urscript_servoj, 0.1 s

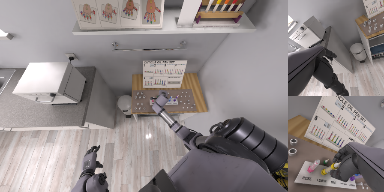R joints -10 3 93 -30 -64 65, 385 -373 120, -1 0 -100, 57 -82 -1, 23, tips 15 28 124, 22 66 125, 5 66 125, -11 40 65, -27 38 59. L joints -31 7 135 12 -68 -10, 300 260 230, 0 0 -100, -97 26 0, 96, tips 15 12 123, 26 -105 124, 5 -106 125, -16 -106 122, -40 -102 103. Torso joints 651. Base. Camera 206 -37 960, 31 -25 -92, -63 -78 0
servoj([-0.1794, 0.0584, 1.6261, -0.5237, -1.1252, 1.1292]) # right
rq_move(193) # right
set_thumb([0.015, 0.028, 0.124]) # right
set_index([0.022, 0.066, 0.125]) # right
set_middle([0.005, 0.066, 0.125]) # right
set_ring([-0.011, 0.040, 0.065]) # right
set_little([-0.027, 0.038, 0.059]) # right
servoj([-0.5390, 0.1163, 2.3641, 0.2180, -1.1858, -0.1815]) # left
rq_move(0) # left
set_thumb([0.015, 0.012, 0.123]) # left
set_index([0.026, -0.105, 0.124]) # left
set_middle([0.005, -0.106, 0.125]) # left
set_ring([-0.016, -0.106, 0.122]) # left
set_little([-0.040, -0.102, 0.103]) # left
set_torso([0.651])
set_base([0.000, 0.000, 0.0000])

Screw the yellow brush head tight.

servoj([-0.2751, 0.1939, 1.7328, -0.1595, -0.8927, 0.5949]) # right
set_thumb([0.014, 0.028, 0.124]) # right
set_ring([-0.011, 0.040, 0.066]) # right
servoj([-0.5386, 0.1134, 2.3638, 0.2158, -1.1854, -0.1839]) # left
set_base([0.000, 0.000, -0.0003])
